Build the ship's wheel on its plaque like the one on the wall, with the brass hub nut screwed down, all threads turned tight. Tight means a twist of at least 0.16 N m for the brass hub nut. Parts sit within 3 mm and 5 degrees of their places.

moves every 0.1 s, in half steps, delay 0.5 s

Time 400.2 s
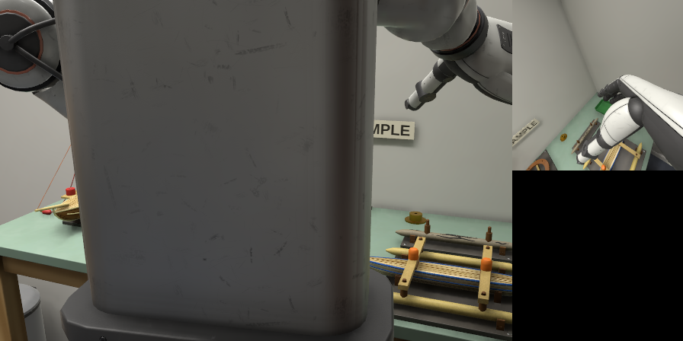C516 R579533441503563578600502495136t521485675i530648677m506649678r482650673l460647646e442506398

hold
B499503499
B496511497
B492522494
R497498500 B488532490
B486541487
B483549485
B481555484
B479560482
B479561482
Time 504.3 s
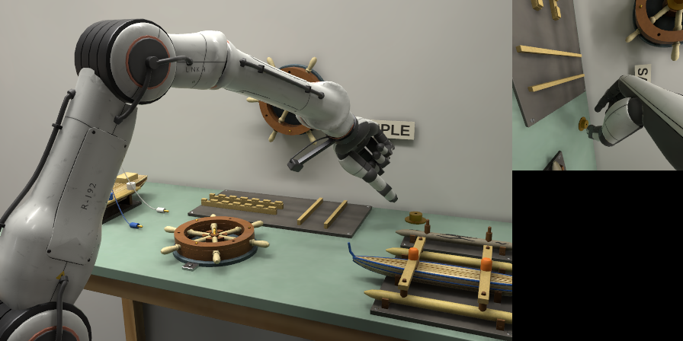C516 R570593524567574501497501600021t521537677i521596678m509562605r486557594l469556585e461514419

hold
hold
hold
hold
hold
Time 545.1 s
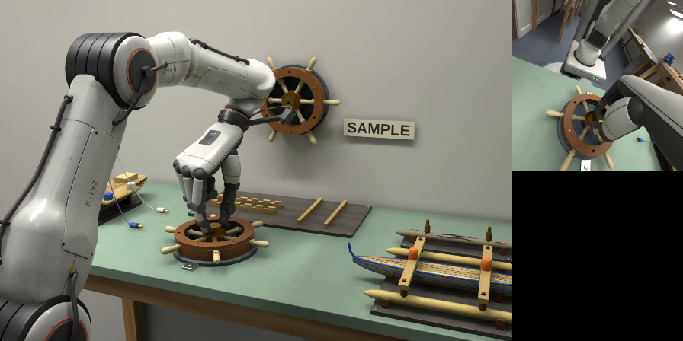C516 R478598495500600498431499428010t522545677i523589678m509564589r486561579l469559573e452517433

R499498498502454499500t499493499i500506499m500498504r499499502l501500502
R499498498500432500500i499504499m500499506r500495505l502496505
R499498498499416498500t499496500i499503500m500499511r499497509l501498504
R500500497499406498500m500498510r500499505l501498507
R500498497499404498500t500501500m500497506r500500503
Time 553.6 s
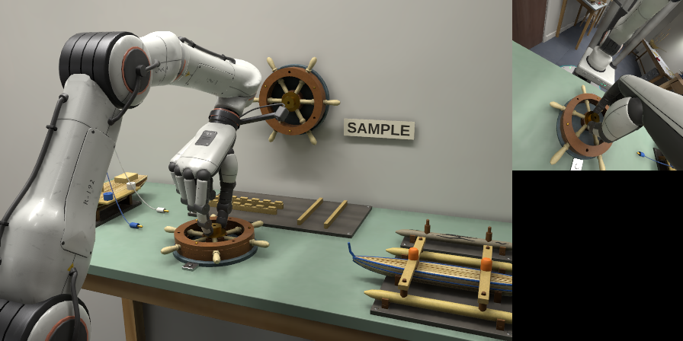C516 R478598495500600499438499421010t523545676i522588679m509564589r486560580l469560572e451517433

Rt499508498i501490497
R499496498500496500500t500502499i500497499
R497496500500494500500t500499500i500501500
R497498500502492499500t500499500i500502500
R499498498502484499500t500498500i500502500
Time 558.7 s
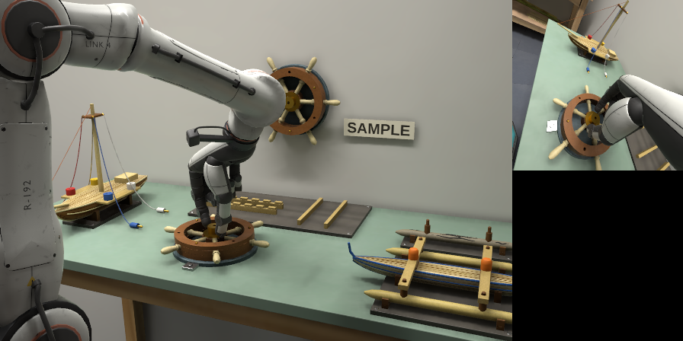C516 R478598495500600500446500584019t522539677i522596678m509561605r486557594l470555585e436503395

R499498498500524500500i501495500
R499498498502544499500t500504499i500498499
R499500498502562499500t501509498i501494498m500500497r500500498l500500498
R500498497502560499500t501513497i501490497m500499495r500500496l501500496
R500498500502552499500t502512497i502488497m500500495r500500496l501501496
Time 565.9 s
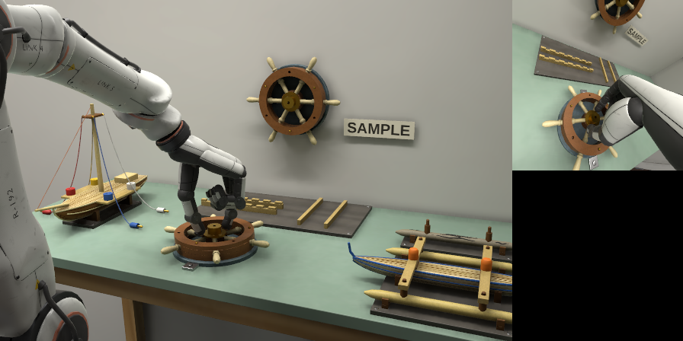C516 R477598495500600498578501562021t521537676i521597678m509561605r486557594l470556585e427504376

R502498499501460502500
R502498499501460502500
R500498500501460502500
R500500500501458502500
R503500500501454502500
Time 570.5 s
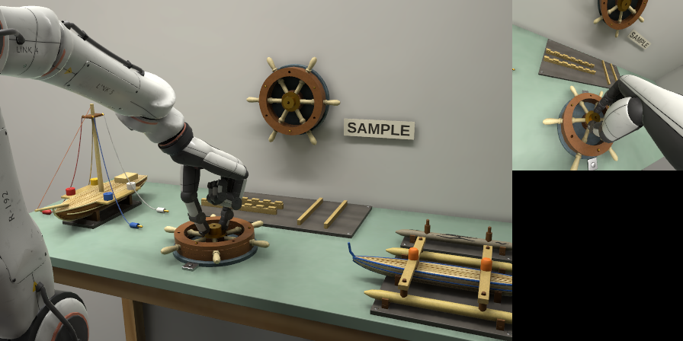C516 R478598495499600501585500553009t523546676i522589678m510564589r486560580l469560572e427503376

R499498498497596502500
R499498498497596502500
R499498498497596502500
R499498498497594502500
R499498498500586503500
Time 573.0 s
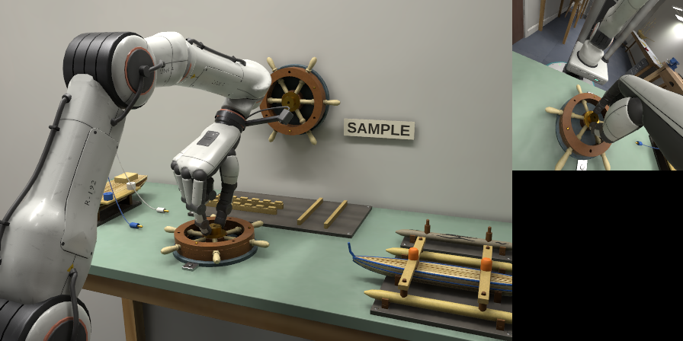C516 R478598495499600499435499424009t518545676i523587678m510564589r486561579l469560572e452517433

R500498497500514500500
R500498497503518500500
R500498497503520500500
R502498499500518500500
R503498498500514500500
R504498495502510499500t511524492
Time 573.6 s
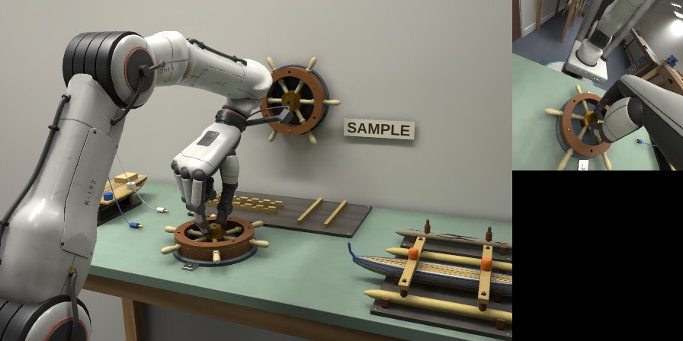C516 R478598495500600499432499427009t519545676i522587678m510564589r486561579l469560572e452517432

R504498495502508499500
R504498495500506500500
R504498495500506500500
R504498495500508500500
R504498495502512499500
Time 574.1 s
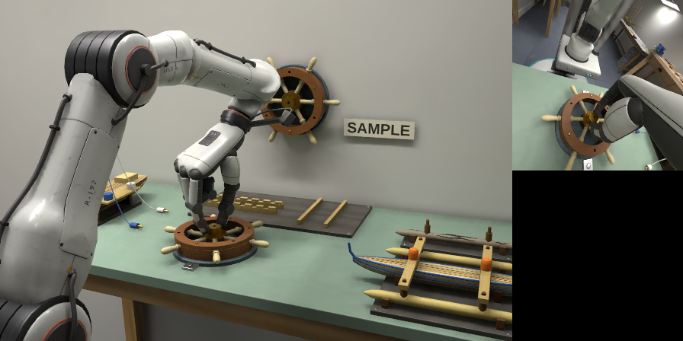C516 R477598496499600499422499437009t519545676i522587678m510564589r486561579l469560572e453517431

R504498495502514499500t513524492i503478492
R503498493500510500500
hold
hold
R500498497500500500500
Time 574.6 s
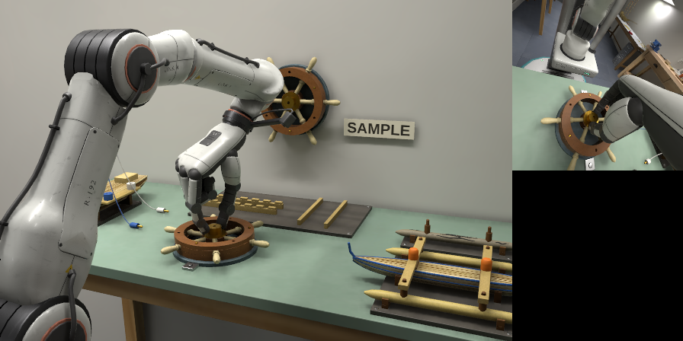C516 R477598496499600500419499442009t519545676i522586678m510564589r486561579l469560572e453516430

hold
Rt514524492i503480493
hold
R500498497500500500500
hold
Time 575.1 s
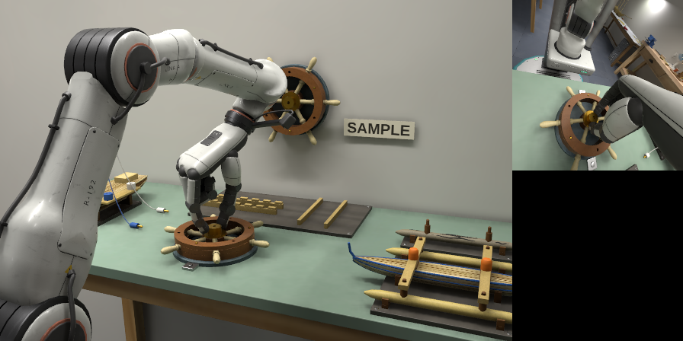C516 R477598496499600500416499447008t519545676i522586678m510564589r486561579l469560572e453516429

hold
hold
Rt511523493i503481494
R504498492t505511497i501491497
R506498488499504498500t499500500i500501500
R506498488500506497500t500499500
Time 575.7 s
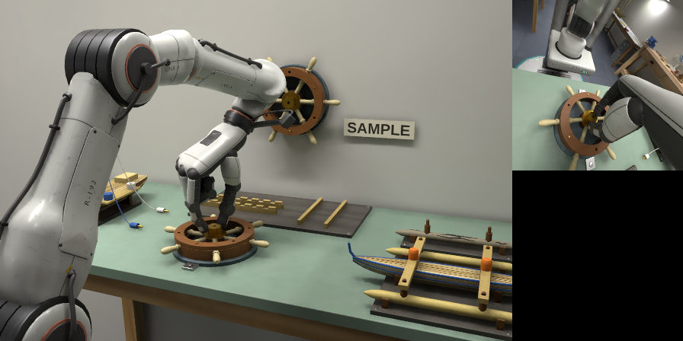C516 R477598497499600500416499445008t521545676i522586677m510564589r486561579l469560572e453516430

Rt502499500i500501500
Rt502499500i500501500
Rt501498500i500502500
Rt501493500i500508500m500500503r500499502l500499502
Ri500508500m499498510r500497509l501497507
Rt500496500m499499507r500498507l501498505
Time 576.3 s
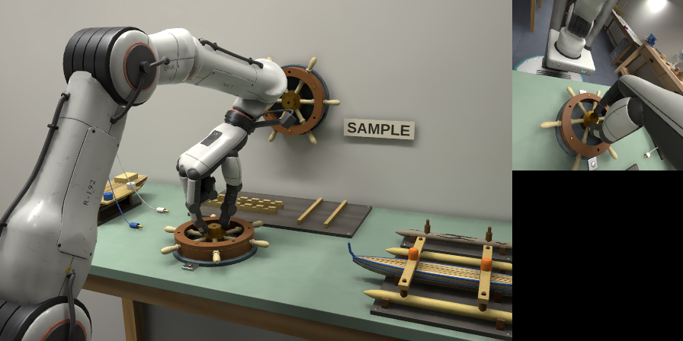C516 R478598495500600500415500447012t520542677i522588678m510564589r486561579l469560572e453516429

Rm499499510l501498508
Rm500500507r500498505l501499506
Rm500500507
Ri499499500r500498504
Rm500500502r500500503l500499502
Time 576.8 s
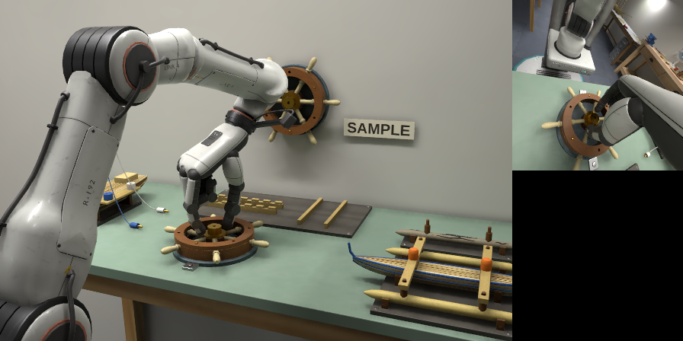C516 R478598495500600500415500448023t522536677i522597678m509562596r486558586l469557578e453515428

R500496497
Rm500500501r500501502
hold
hold
R500482497500496500500t500496500i500503500
R502466496500490500500t500491500i500509500
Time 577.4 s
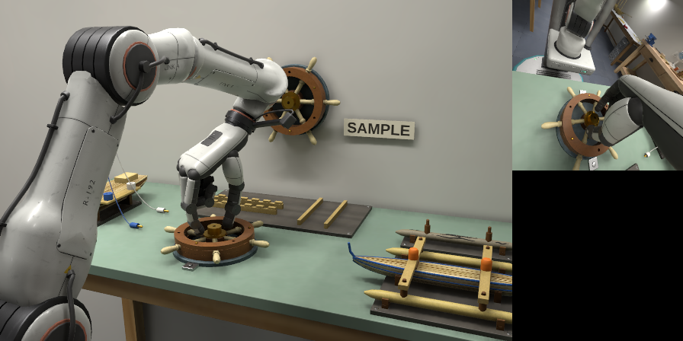C516 R478598495500600500415500448023t522536677i521598678m509561604r486556592l470556584e453515429

R507462493500478500500t500488500i500511500
R512472489500468500500
R514482485497460500500
R514488482497454500500t500499500
R516492481496452495500
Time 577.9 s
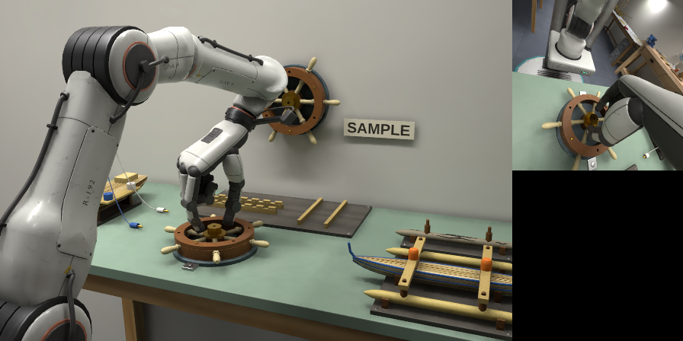C516 R478595495500600500416500446026t521534677i521599678m509561605r486557594l469555585e453515428

R516492481492450489500
R512492482486450478500
R510494483485452469500
R509492481487454465500
R508490480490454463500
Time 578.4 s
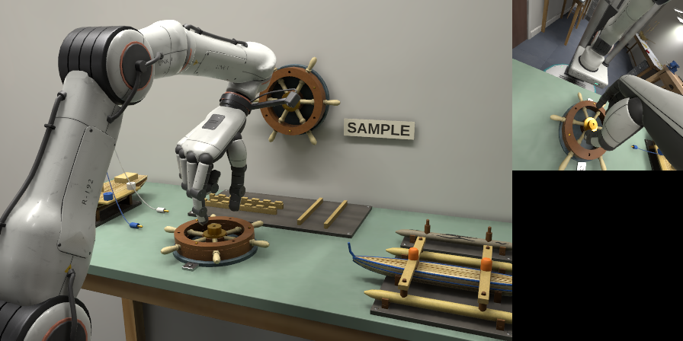C516 R482589492500600501439500421041t521523677i521609678m509561605r486557594l469555585e452515429

R508490480495454462500
R509490479498454462500
R510488476500454463500
R510486476503456463500
R511486475506456464500
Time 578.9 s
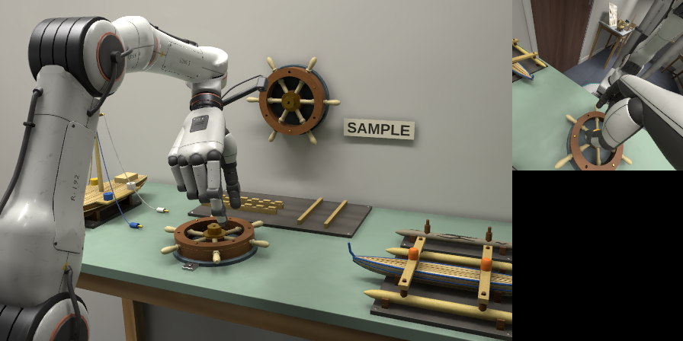C516 R486587487524597496480501402041t521523677i521609678m509561605r486557594l469555585e443512427

R511488475510456466500
R513488473511458467500
R511490475513460471500
R509492479512468479500
R508494484509478486500
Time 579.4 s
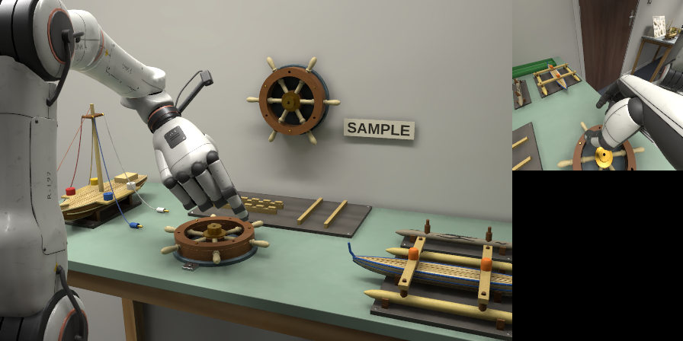C516 R491583482557581516527500404041t521523677i521609678m509561605r486557594l469555585e432504404

R504496492504488492500
hold
hold
R502500499500502500500
R502500499
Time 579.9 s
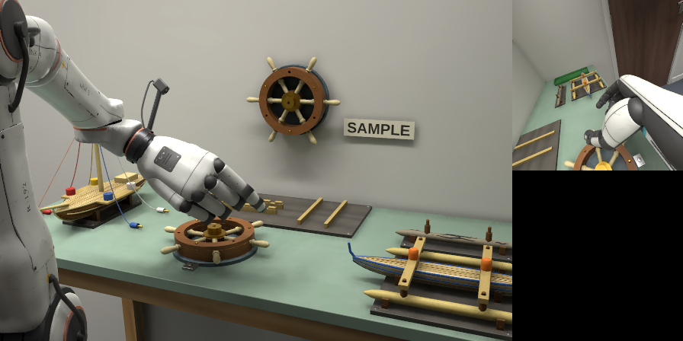C516 R494580479564563545557500418041t521523677i521609678m509561605r486557594l469555585e431503380

hold
hold
hold
R502500499
hold
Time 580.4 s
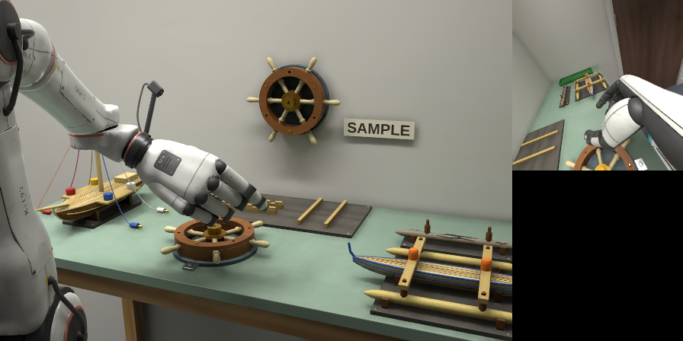C516 R494580478564562546559500419041t521523677i521609678m509561605r486557594l469555585e431503379

hold
hold
hold
hold
hold
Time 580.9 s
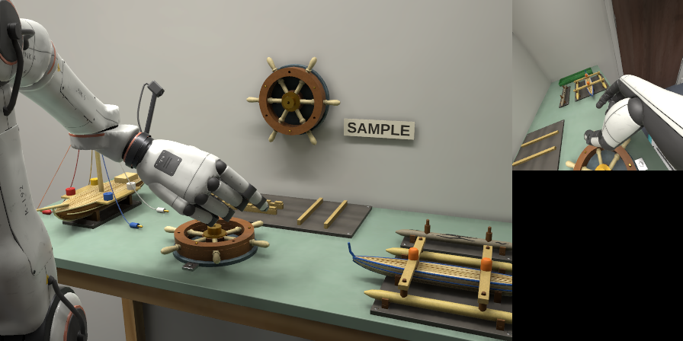C516 R495580478564562546558500419041t521523677i521609678m509561605r486557594l469555585e431503379

hold
hold
hold
hold
hold
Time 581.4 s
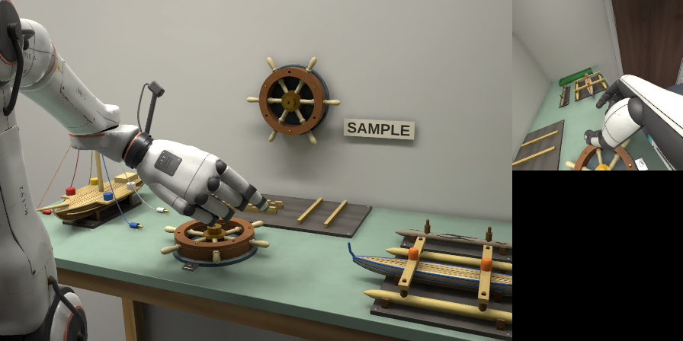C516 R495580478564562546558500419041t521523677i521609678m509561605r486557594l469555585e431503379

done
